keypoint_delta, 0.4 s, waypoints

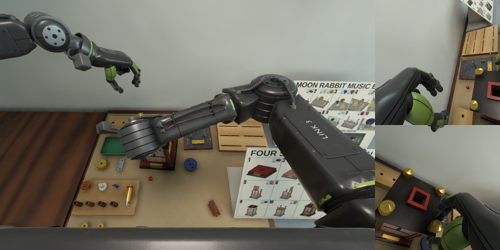R -80 465 260, 0 100 0, 26 0 97, 36, tips 15 21 125, 24 72 125, 7 72 126, -10 41 57, -22 41 52. L -194 358 405, 2 100 1, -77 2 -64, 37, tips 15 -21 124, 24 -73 126, 6 -72 125, -10 -41 66, -21 -39 60. Base. Head 0 55. Camera 681, 0 82 57, 100 0 0

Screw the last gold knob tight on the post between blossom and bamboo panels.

R501500501537499497463499500t500499500i500500500m500502500r500500507l501498507 L500500500t500500500i500500500m500500500r500500500l500500500 B500500500 E499499
